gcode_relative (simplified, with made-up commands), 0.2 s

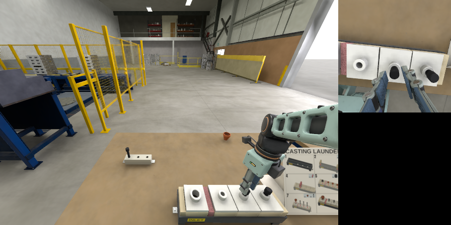R 270 -175 192, 0 -1 -100, 37 -93 1, 34. Base. Camera 12 135 654, 89 0 -46, 0 -100 0

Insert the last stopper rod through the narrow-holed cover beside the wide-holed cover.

G91 G1 X10.4 Y21.2 Z25.4 A0.0 B0.0 C0.0 S43.6
